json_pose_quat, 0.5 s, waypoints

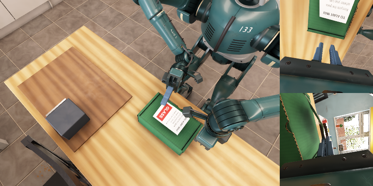R 534 -10 132, 96 25 -12, 12 3 99, 0. L 553 169 140, 0 -1 -100, -100 -1 0, 20. Base. Camera 786 123 741, -32 -33 -89, -66 75 -4
{"right": {"position": [0.534, -0.010, 0.132], "rotation": [0.407, 0.459, 0.593, 0.522], "gripper": 0.000}, "left": {"position": [0.553, 0.169, 0.140], "rotation": [0.004, 0.710, -0.705, 0.002], "gripper": 0.020}, "base": [0.000, 0.000, 0.000]}

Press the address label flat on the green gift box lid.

{"right": {"position": [0.535, -0.010, 0.103], "rotation": [0.406, 0.458, 0.593, 0.524]}, "left": {"position": [0.554, 0.133, 0.129], "rotation": [0.004, 0.713, -0.701, 0.003]}}
